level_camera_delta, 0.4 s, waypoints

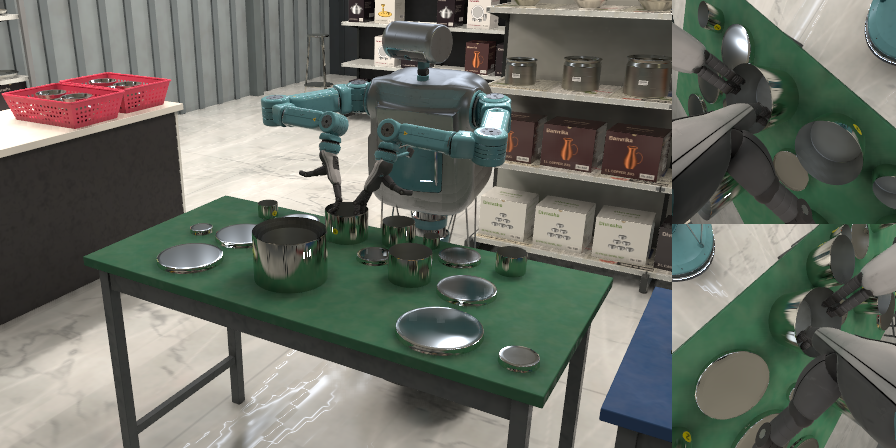R -70 698 2047, -66 75 4, 58 53 -62, 96, tips 15 -37 106, 21 129 107, 4 130 108. L 140 698 1917, 32 75 -57, 81 -53 -24, 96, tips 15 37 106, 21 -130 107, 4 -130 108. Base. Camera 803, 0 36 93, 100 1 0

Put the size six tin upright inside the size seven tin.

R488504506500500500500t500500500i500500500m500500500 L509505493500500500500t500500500i500500500m500500500 B500500500
